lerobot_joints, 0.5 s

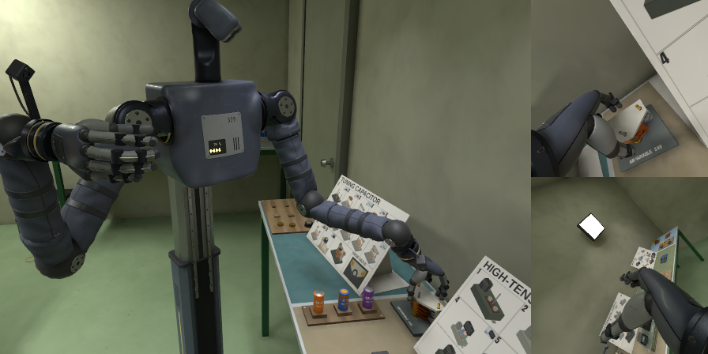R joints 13 36 44 129 91 -77 74, 423 -315 602, 32 95 -4, 95 -32 -1, 96, tips 15 -12 123, 21 106 124, 4 106 125, -13 107 122, -28 104 102. L joints 14 12 0 82 -19 -77 60, 547 386 72, 0 -1 -100, -51 -86 0, 74, tips 15 -2 124, 24 -91 125, 6 -91 125, -10 -41 61, -22 -40 54. Torso joints 929. Base. Camera 939 -495 711, -75 58 -32, 62 79 0
{"right_j1.pos": 12.7, "right_j2.pos": 36.0, "right_j3.pos": 44.4, "right_j4.pos": 129.5, "right_j5.pos": 90.9, "right_j6.pos": -77.2, "right_j7.pos": 74.4, "right_grip.pos": 100, "right_thumb_x.pos": 14.9, "right_thumb_y.pos": -12.0, "right_thumb_z.pos": 123.1, "right_index_x.pos": 21.1, "right_index_y.pos": 105.6, "right_index_z.pos": 124.2, "right_middle_x.pos": 3.9, "right_middle_y.pos": 106.3, "right_middle_z.pos": 125.3, "right_ring_x.pos": -12.5, "right_ring_y.pos": 106.7, "right_ring_z.pos": 121.6, "right_little_x.pos": -28.1, "right_little_y.pos": 104.4, "right_little_z.pos": 102.2, "left_j1.pos": 14.4, "left_j2.pos": 12.1, "left_j3.pos": -0.4, "left_j4.pos": 81.6, "left_j5.pos": -19.5, "left_j6.pos": -76.5, "left_j7.pos": 60.1, "left_grip.pos": 77, "left_thumb_x.pos": 15.0, "left_thumb_y.pos": -1.9, "left_thumb_z.pos": 124.4, "left_index_x.pos": 24.1, "left_index_y.pos": -91.0, "left_index_z.pos": 125.3, "left_middle_x.pos": 5.9, "left_middle_y.pos": -91.3, "left_middle_z.pos": 125.5, "left_ring_x.pos": -9.9, "left_ring_y.pos": -41.3, "left_ring_z.pos": 60.5, "left_little_x.pos": -21.8, "left_little_y.pos": -40.2, "left_little_z.pos": 54.3, "t1.pos": 928.9, "forward.pos": 0.0, "left.pos": 0.0, "turn_left.pos": 0.0}

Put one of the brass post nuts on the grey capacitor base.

{"right_j1.pos": 12.7, "right_j2.pos": 36.0, "right_j3.pos": 44.4, "right_j4.pos": 129.4, "right_j5.pos": 90.9, "right_j6.pos": -77.2, "right_j7.pos": 74.4, "right_grip.pos": 100, "right_thumb_x.pos": 14.9, "right_thumb_y.pos": -12.0, "right_thumb_z.pos": 123.1, "right_index_x.pos": 21.1, "right_index_y.pos": 105.6, "right_index_z.pos": 124.2, "right_middle_x.pos": 3.9, "right_middle_y.pos": 106.3, "right_middle_z.pos": 125.3, "right_ring_x.pos": -12.6, "right_ring_y.pos": 106.7, "right_ring_z.pos": 121.6, "right_little_x.pos": -28.2, "right_little_y.pos": 104.3, "right_little_z.pos": 102.2, "left_j1.pos": 14.6, "left_j2.pos": 12.3, "left_j3.pos": 0.0, "left_j4.pos": 84.7, "left_j5.pos": -19.0, "left_j6.pos": -79.4, "left_j7.pos": 58.6, "left_grip.pos": 78, "left_thumb_x.pos": 15.0, "left_thumb_y.pos": -1.2, "left_thumb_z.pos": 124.4, "left_index_x.pos": 24.0, "left_index_y.pos": -91.5, "left_index_z.pos": 125.3, "left_middle_x.pos": 5.8, "left_middle_y.pos": -91.8, "left_middle_z.pos": 125.4, "left_ring_x.pos": -9.9, "left_ring_y.pos": -40.8, "left_ring_z.pos": 64.5, "left_little_x.pos": -21.6, "left_little_y.pos": -39.6, "left_little_z.pos": 58.0, "t1.pos": 928.8, "forward.pos": 0.0, "left.pos": 0.0, "turn_left.pos": 0.0}
